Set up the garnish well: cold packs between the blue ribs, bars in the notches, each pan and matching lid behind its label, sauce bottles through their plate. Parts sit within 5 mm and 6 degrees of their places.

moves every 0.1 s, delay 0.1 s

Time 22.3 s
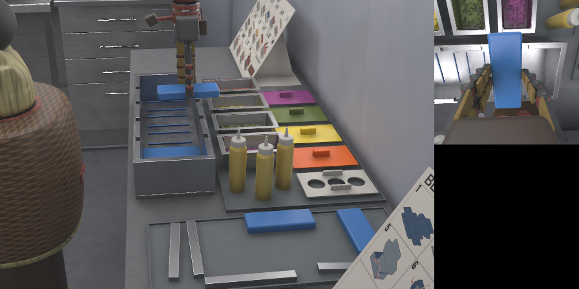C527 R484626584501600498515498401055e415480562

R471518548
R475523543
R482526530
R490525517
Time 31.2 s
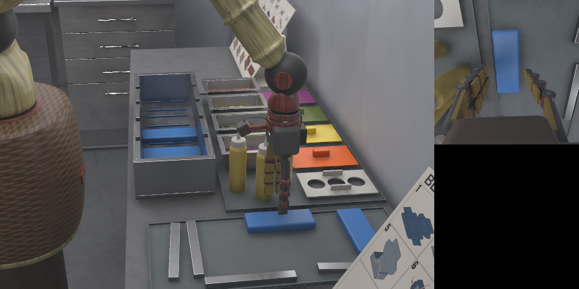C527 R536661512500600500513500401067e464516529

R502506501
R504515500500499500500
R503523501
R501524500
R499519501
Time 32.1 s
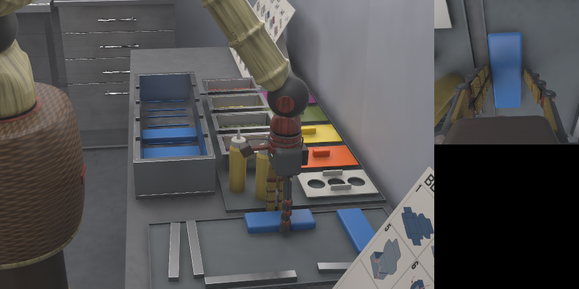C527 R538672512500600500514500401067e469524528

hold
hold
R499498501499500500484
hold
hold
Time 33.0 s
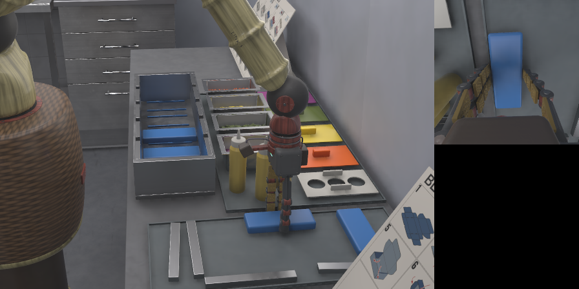C527 R538673512500600500514500401059e469524528

hold
hold
R498498500500500500493
R498491501500500500504
R498479501
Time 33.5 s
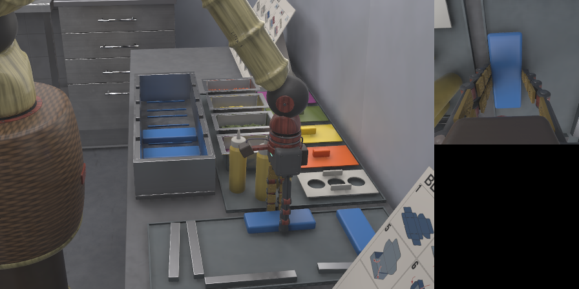C527 R538672512500600500514500401055e469524528

R499461502
R497447503
R496440506
R494438510
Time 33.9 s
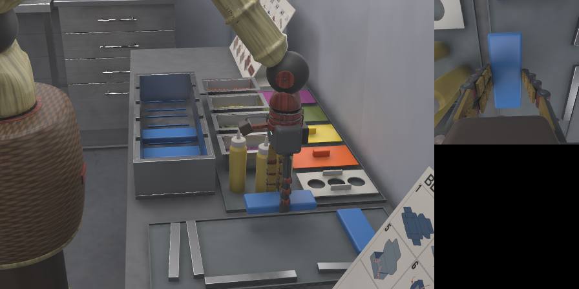C527 R537657512500600499514499401055e464516530

R491441516
R488444522
R483452531
R478461539
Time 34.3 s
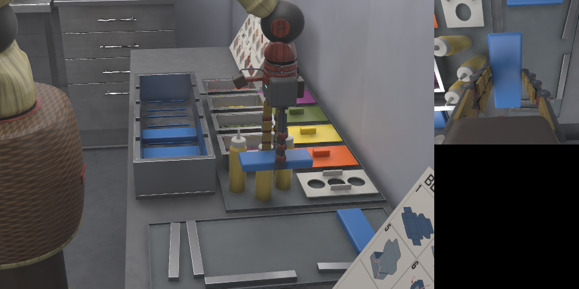C527 R534635519500600499514499401055e453501535

R473474547501500500500
R471487551
R470496553
R469500553
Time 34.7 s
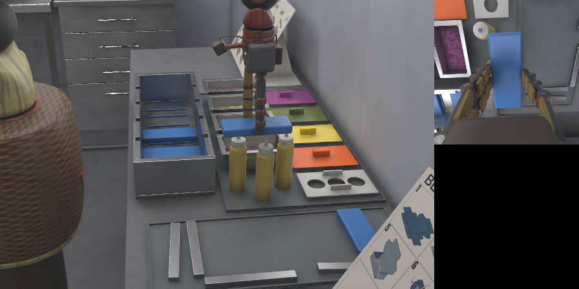C527 R523626537501600499514499401055e442491543

R470501553
R469501552
R469501552
R470500552501499500500
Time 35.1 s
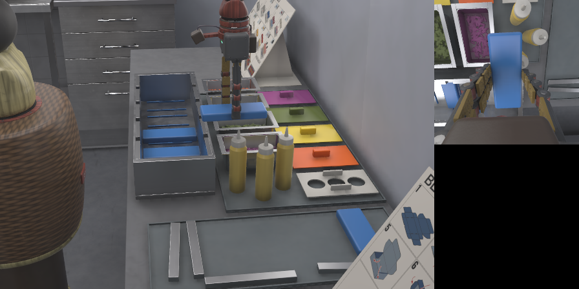C527 R511627558501600499514499401055e434487553

R470500552
R470501552
R470501552
R470501552
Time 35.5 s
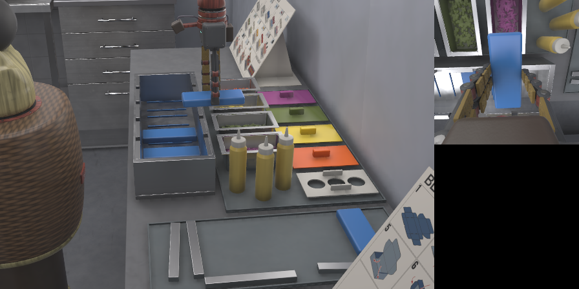C527 R499628579501600499514499401055e427484561

R470500552
R469500551
R469501551
R470502552502500501500
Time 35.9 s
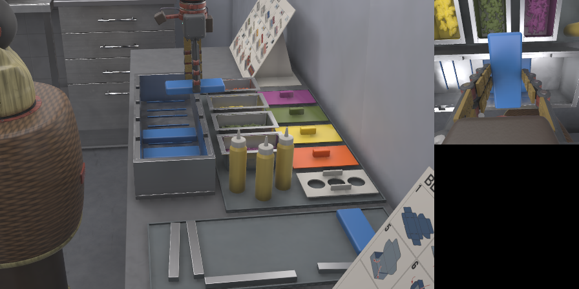C527 R487629600501600498514498401055e421483569

R470504552
R471506552
R471509550
R472512548
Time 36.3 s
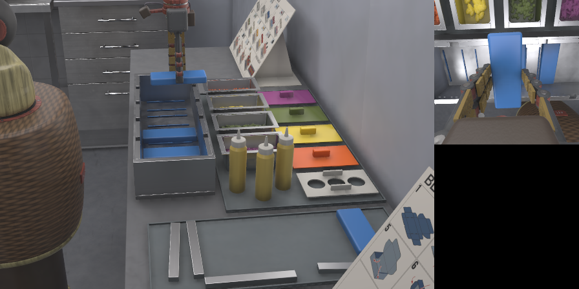C527 R475632620501600499514499401055e418484577

R477517539
R484520527
R492519514e512511520
R496514504
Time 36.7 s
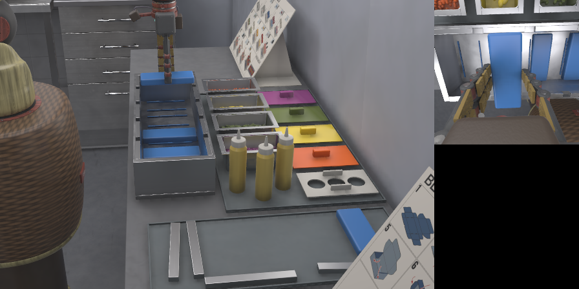C527 R467639635500600499514499401055e418488587

R499508500501499500500
R499506498
R499503499
hold
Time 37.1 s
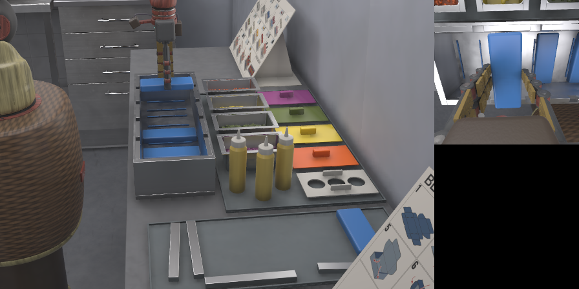C527 R467643635500600500515500401055e421490590

hold
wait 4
R499498497
hold
hold
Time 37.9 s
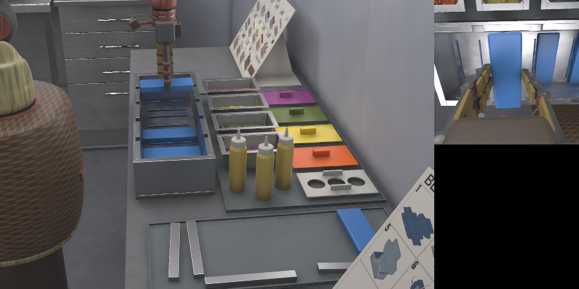C527 R467644635500600500515500401055e421490591

hold
R499507498500501500500
R499518498500502500500
R499528498500502500500
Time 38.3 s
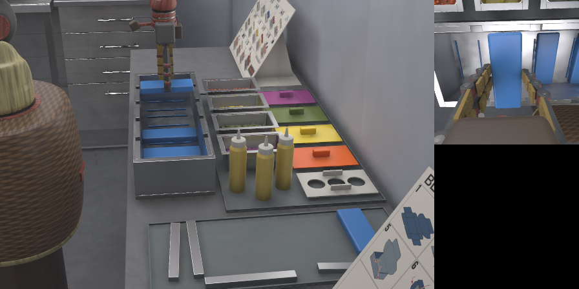C527 R467646635500600500514500401055e421491591

R500530500
R499531499
R498531498
R499528498
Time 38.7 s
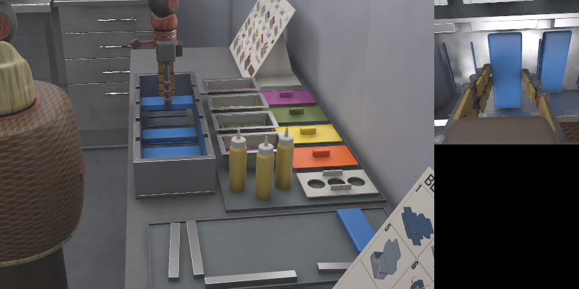C527 R467659635500600499513499401055e427498597

R499525499
R499518499
R499511499
R499503499
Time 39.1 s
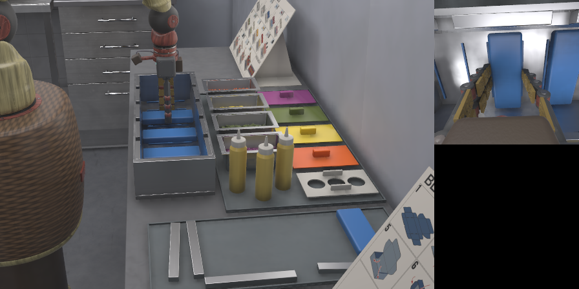C527 R467669635500600500513500401055e432505601

hold
R499498499
hold
hold
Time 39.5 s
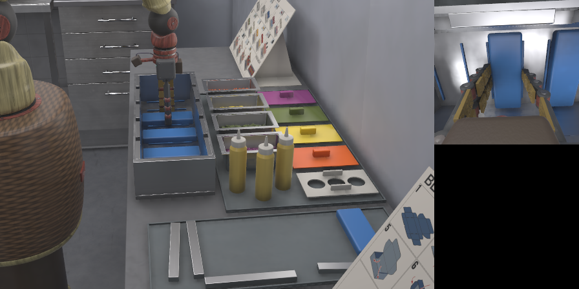C527 R466670634500600500513500401055e433506602

hold
R499498499500500500510
hold
hold
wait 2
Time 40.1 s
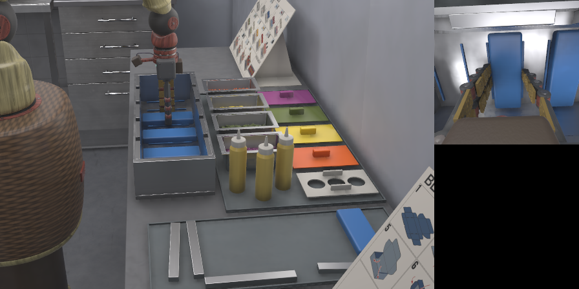C527 R467670634500600499513499401058e433506602

hold
R499497499
R499486499
R500472498
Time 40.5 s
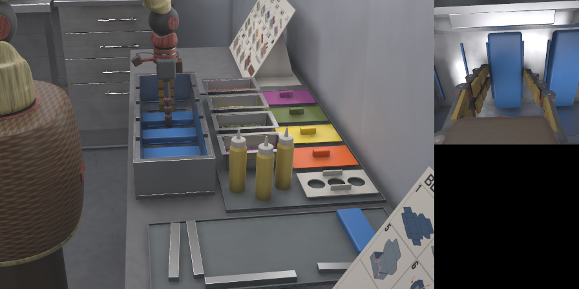C527 R467670634500600499513499401066e433506602

R504457494501502500500
R507449487500504500500
R516450478500507500500
R523456470500510500500
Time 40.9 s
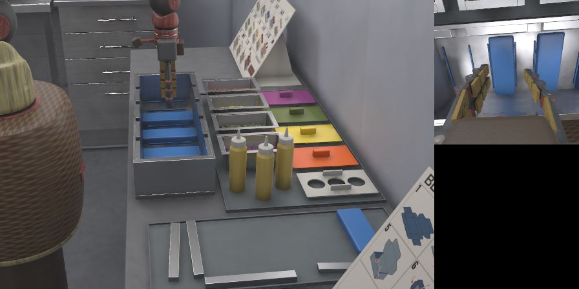C527 R469653632500600500510500400066e427497594

R530466463500512501500
R533472460499513500500
R535477457499514500500
R535480456499515500500
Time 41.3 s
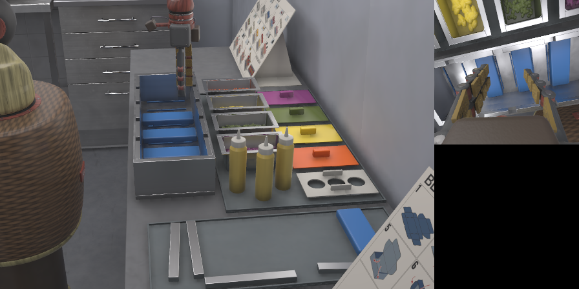C527 R481640618500600501493501400066e426489582

R535483454499515500500
R536487454499515500500
R537489454499516500500
R536491454499516500500
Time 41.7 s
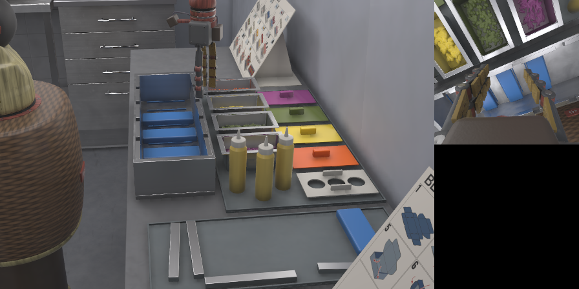C527 R496634600499600501472501404066e429487573

R537491454499515499500
R536493453499515499500
R537494453499515499500
R537495453499516499500
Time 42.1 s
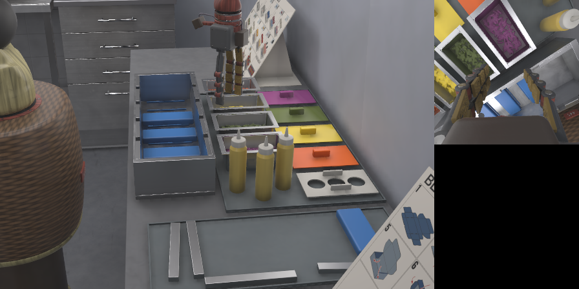C527 R511631583500600501453500412066e436489565

R538495454499516499500
R537495454499516500500
R537495454499515500500
R537496453500515499500
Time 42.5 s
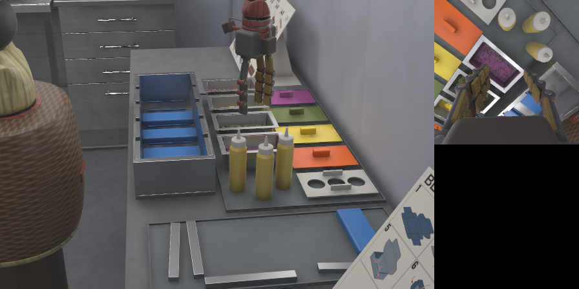C527 R527630565499600500435500424066e444493557

R536497454500515499500
R536497454500515499500
R536498454499515499500
R537500454499516499500
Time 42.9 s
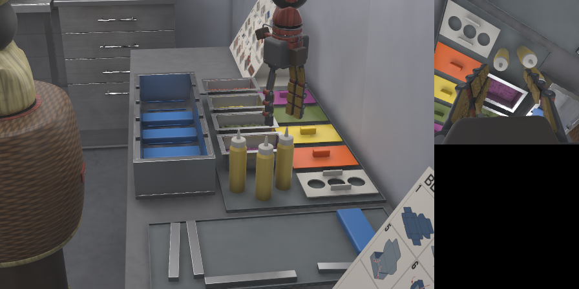C527 R542629547499600501420500440066e453499549

R536502455499516499500
R536504455500515499500
R535506455500515499500
R535510456499515499500
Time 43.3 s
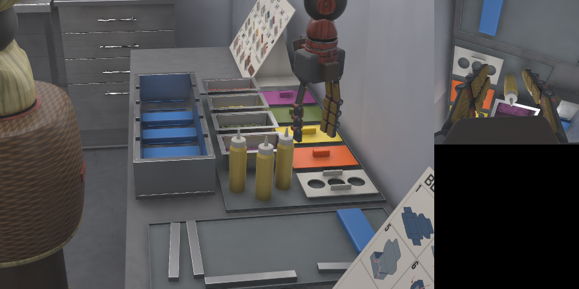C527 R557631529500600501409500458066e463509541

R534515458499515499500
R533520460499514499500
R530528464500512499500
R526536469500511499500
